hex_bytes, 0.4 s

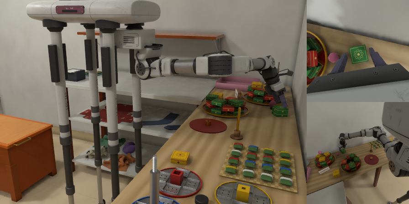R 641 413 1303, 46 89 2, 5 0 -100, 67. Base. Camera 479, 0 30 95, 100 -1 0

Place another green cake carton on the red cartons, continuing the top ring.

7737FD8D980D8007E86E8800800800
